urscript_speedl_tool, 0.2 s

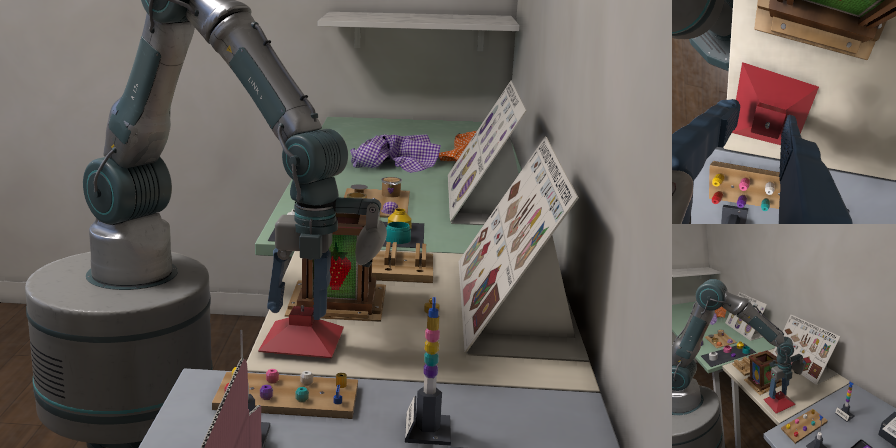R -25 578 1368, 1 100 0, 99 -1 -16, 54. Base. Camera 637, 0 30 95, 100 -1 0

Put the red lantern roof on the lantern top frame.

speedl(in_tool([-0.001, -0.005, 0.046, 0.00, 0.00, 0.00]), a=5)
rq_move(102)
set_base([0.000, 0.000, 0.00])
